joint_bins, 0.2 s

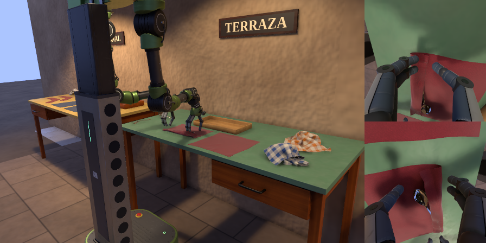R joints -17 0 94 -10 -67 -159, 475 -110 849, -19 0 -98, -98 4 19, 88, tips 0 -53 146, 12 52 147, -12 52 147. L joints -13 -3 96 -8 -65 -163, 463 136 844, -19 -1 -98, 98 3 -19, 26, tips 0 22 145, 12 -21 147, -12 -21 147. Torso joints 728. Base. Camera -744 -1258 1355, 67 69 -26, 71 -70 -4

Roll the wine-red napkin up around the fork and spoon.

121 122 138 121 134 135 187 128 128 128 128 128 128 128 128 128 126 124 137 123 133 131 55 128 128 128 128 128 128 128 128 128 128 128 128 128
